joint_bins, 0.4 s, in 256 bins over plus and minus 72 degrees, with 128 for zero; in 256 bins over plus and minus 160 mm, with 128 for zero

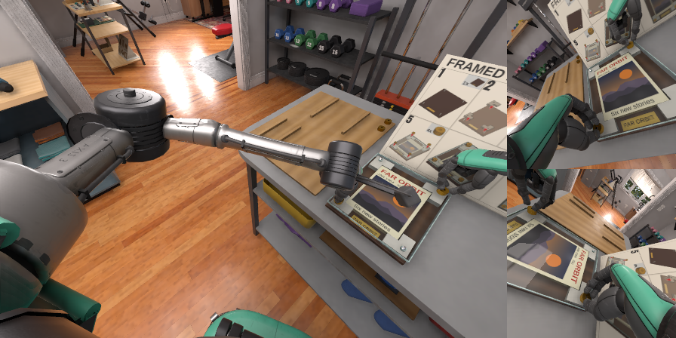R joints 46 49 -30 76 81 -71 -44, 577 -319 856, 0 0 -100, 65 76 0, 7, tips 15 36 124, 24 58 125, 6 57 126, -10 40 66, -21 39 60. L joints 85 22 -97 105 40 -72 78, 468 -64 856, -1 -1 -100, -96 27 1, 6, tips 15 -37 125, 24 -57 125, 6 -57 125, -10 -40 66, -22 -39 60. Torso joints 247. Base. Head 19 42. Camera 130 28 1296, 61 25 -75, 33 -94 -4

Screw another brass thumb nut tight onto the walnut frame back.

156 110 117 83 134 92 61 18 128 128 128 128 128 128 128 128 128 128 128 128 128 128 128 122 108 134 111 128 87 174 16 128 128 128 128 128 128 128 128 128 128 128 128 128 128 128 128 128 128 128 128 128
